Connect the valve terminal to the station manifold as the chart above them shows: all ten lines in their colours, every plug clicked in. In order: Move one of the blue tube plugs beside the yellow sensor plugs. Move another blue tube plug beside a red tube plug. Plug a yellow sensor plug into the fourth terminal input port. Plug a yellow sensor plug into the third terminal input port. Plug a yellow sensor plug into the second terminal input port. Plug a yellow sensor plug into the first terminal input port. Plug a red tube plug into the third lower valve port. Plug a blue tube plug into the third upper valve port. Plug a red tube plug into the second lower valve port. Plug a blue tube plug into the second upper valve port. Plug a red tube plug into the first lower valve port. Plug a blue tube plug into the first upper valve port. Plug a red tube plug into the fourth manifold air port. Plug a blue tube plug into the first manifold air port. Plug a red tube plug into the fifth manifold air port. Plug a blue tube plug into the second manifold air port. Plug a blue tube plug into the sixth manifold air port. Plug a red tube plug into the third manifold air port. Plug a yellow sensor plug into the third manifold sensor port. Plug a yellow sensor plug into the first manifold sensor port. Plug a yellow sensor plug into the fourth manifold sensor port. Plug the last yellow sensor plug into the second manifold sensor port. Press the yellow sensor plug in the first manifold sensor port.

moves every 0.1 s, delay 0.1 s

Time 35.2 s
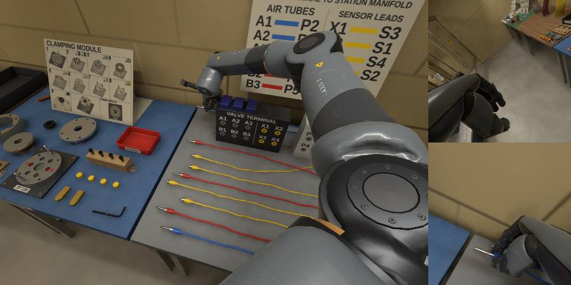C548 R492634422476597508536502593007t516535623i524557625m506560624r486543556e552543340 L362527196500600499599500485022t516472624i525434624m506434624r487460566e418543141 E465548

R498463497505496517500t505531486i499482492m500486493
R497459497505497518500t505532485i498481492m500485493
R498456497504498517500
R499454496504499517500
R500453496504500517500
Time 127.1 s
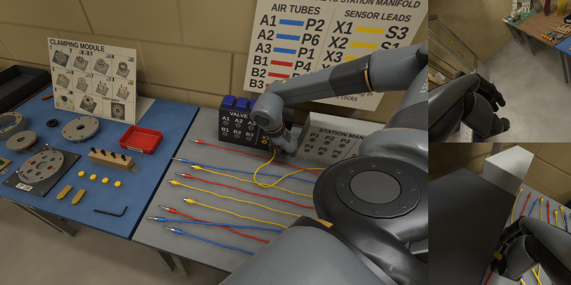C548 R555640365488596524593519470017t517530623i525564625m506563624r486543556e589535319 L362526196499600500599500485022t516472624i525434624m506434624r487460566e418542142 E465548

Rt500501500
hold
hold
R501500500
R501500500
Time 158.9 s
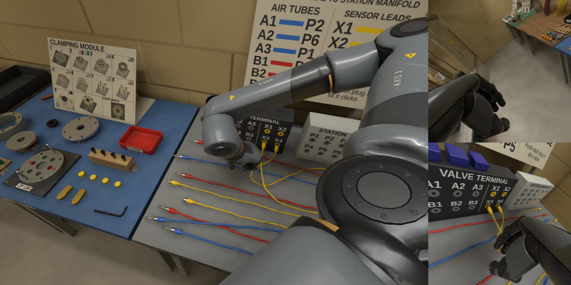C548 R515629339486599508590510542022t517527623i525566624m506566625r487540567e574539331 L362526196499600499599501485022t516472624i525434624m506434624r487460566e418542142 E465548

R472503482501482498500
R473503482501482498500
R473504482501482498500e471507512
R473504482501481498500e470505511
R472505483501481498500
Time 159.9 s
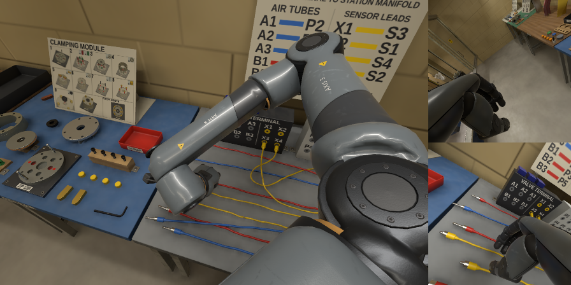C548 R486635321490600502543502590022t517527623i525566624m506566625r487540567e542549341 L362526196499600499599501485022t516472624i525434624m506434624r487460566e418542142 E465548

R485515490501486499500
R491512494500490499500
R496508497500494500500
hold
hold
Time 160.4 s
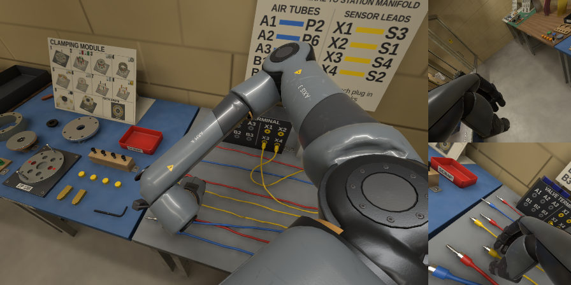C548 R480641317492600502524500597022t517527623i525566624m506566625r487540567e537552341 L362526196499600500599500485022t516472624i525434624m506434624r487460566e418542142 E465548

R500500500500500500500
hold
R500500502
R500502504500502500500
R501504507500504500500
R501506510500505500500
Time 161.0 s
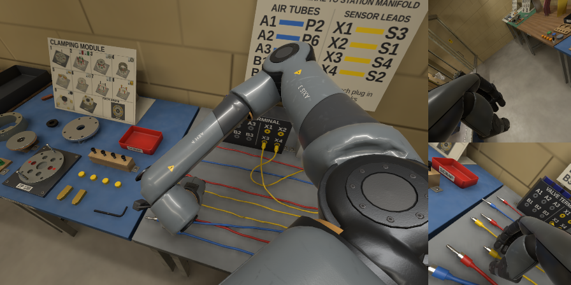C548 R480642318492600502526500597022t517527623i525566624m506566625r487540567e537552341 L362526196499600500599500485022t516472624i525434624m506434624r487460566e418542142 E465548

R501508511500505500500
R501510509
R501511505500502500500
R501511501
R501509499
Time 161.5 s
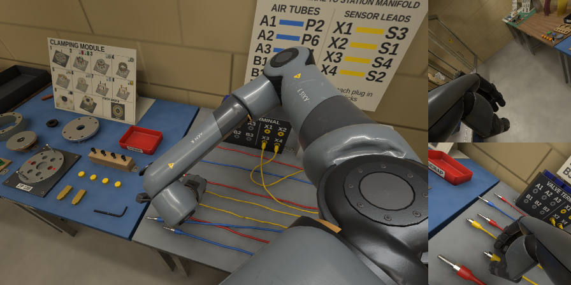C548 R481647322492600502532501595022t517527623i525566624m506566625r487540567e537555341 L362526196499600500599500485022t516472624i525434624m506434624r487460566e418542142 E465548

R500507500
R500505500
hold
Rt500502500i500499500r500500499
Rt500506499i500497500m500498500r500500498
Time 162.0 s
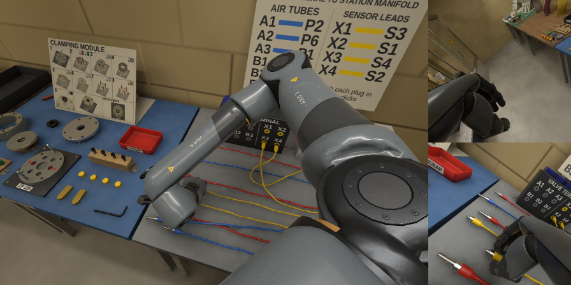C548 R481649322492600503532500595022t517527623i525566624m506566624r487540567e537556342 L362526196499600500599501485022t516472624i525434624m506434624r487460566e418542142 E465548

Rt501510498i500495499m500496499r500500497
Rt502519495i499492498m500492498r500500497
Rt503526490i499488496m500487496r500500497
Rt503524490i499487496m500488496r500500497
R500504499t503523490i499486495m500488495r500500497
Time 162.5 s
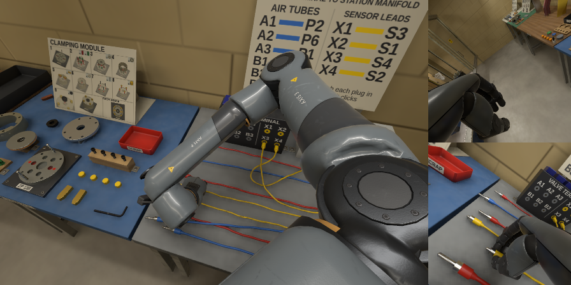C548 R481649322492600503532500595007t518537621i525561624m506562623r487541562e537556341 L362526196499600500599501485022t516472624i525434624m506434624r487460566e418542142 E465548

Rm500488495r500500497
R500504498t503523490i499485495m500487495r500500497
hold
Rr500501498
hold
hold
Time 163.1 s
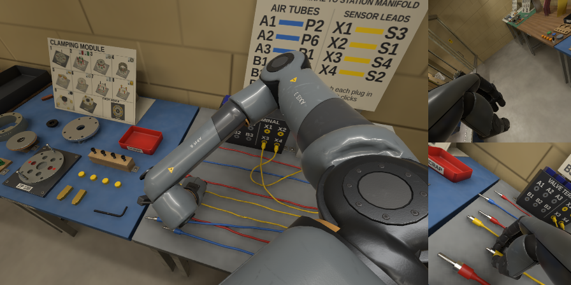C548 R481649322492600503533500595007t518537622i525561624m506561623r487541558e536556341 L362526196499600500599501485022t516472624i525434624m506434624r487460566e418542142 E465548

Rr500501499
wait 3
R500502499
R500498499
R500492499
R500485500t502521491i499488495m500489495r500501499
R500483500t501515495i499491497m500492497
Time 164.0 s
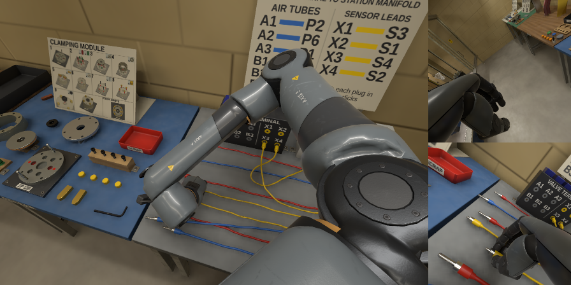C548 R481646322492600502532500595006t518537622i525560624m506560623r486543557e538554341 L362526196499600499599500485022t516472624i525434624m506434624r487460566e418542142 E465548

R500486500
R500491501
Rt502518493i499489496m500490496
hold
hold
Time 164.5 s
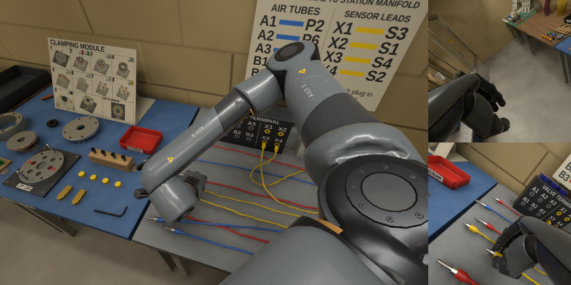C548 R481641322492600502532500595007t517536622i525560624m506560624r486543556e539551341 L362526196499600499599500485022t516472624i525434624m506434624r487460566e418542142 E465548

hold
hold
R501495500500503500500
R503488500500506500500
R506479499499510501500
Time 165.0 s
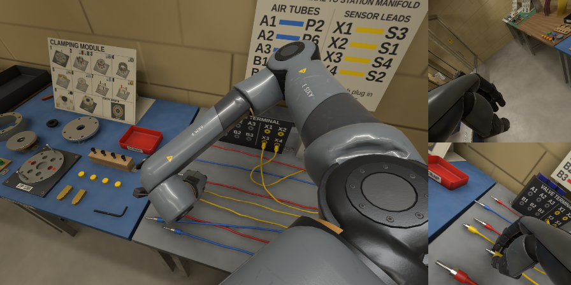C548 R481639322492600503536500593007t517536622i525560624m506560624r486543556e539550341 L362526196499600500599500485022t516472624i525434624m506434624r487460566e418542142 E465548

R510474499499514501500
R517473499499517500500t502520492i499489496m500489495
R523474498499518499500t503523491i499487496m500488495
R527478498500519500500t503526489i499486495m500487494
R530482499500519500500t504527488i499485494m500486494e520486496
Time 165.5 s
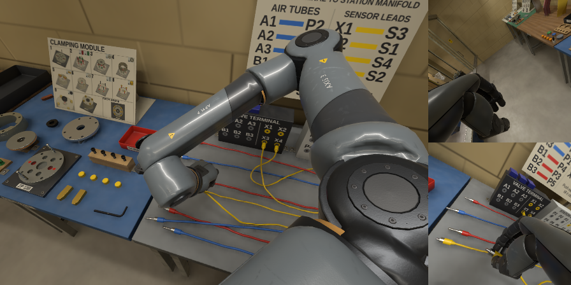C548 R491625321492600504563502578006t517537622i525560624m506560624r486543556e548545341 L362526196499600500599500485022t516472624i525434624m506434624r487460566e418542142 E465548

R532486499499518499500t504528487i499484493m500485493e521481495
R533489500499518499500i499484494e524485493
R534492501500519499500
R536494502500519499500
R536496504499519500500t503525489i499486494m500487494
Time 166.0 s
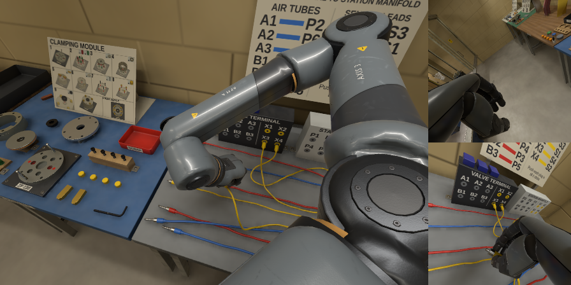C548 R509619322495600506586501552006t517537623i525559624m506560624r486543556e563537336 L362526196500600500599500485022t516472624i525434624m506434624r487460566e418542142 E465548

R536498506499518500500t502519493i499489496m500490496
R535500508500518499500
R534502510500518499500
R533503513500518499500
R532503516499519499500t503520492
